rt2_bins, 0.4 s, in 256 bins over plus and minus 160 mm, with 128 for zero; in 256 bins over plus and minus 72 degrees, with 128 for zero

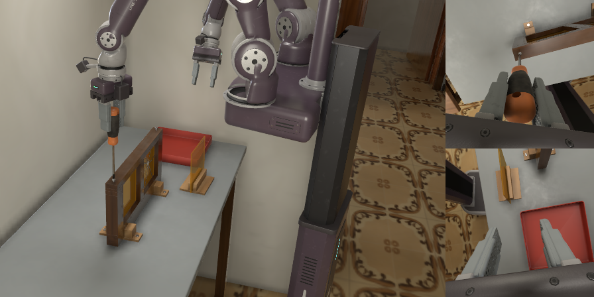R 390 -270 312, -8 42 -91, 98 19 0, 54. L 374 318 376, 0 0 -100, -25 -97 0, 33. Base. Camera -326 1354 928, 32 -84 -44, -92 -39 8

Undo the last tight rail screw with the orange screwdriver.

0 128 128 128 128 128 128 107 128 127 129 128 128 39 255 128 128 128
